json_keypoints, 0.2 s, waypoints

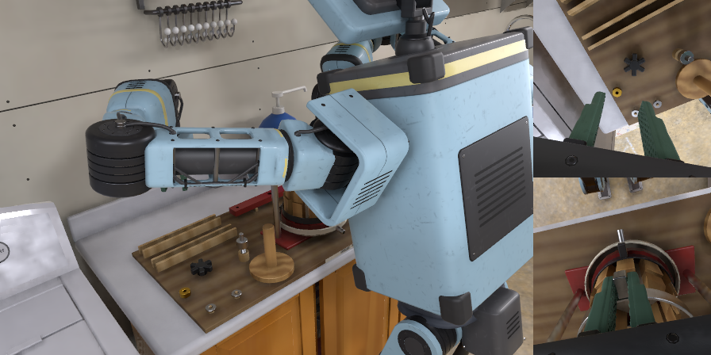R 270 -8 196, -2 -2 -100, -2 100 -2, 14. L 400 378 263, 1 0 -100, -64 -77 -1, 38. Base. Camera -461 747 679, 73 -54 -42, -62 -78 -8
{"right": {"points": [271.5, -5.7, 316.3, 269.9, -24.4, 196.6, 269.2, 9.2, 196.1]}, "left": {"points": [399.0, 377.5, 382.8, 381.7, 355.5, 262.5, 418.6, 400.2, 263.0]}, "base": [0.0, 0.0, 0.000]}

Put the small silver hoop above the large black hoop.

{"right": {"points": [270.6, -6.5, 309.3, 269.6, -17.6, 189.4, 269.3, 2.4, 189.2]}, "left": {"points": [398.9, 376.7, 383.4, 381.7, 354.8, 263.2, 418.6, 399.5, 263.7]}, "base": [-0.1, -0.2, 0.000]}
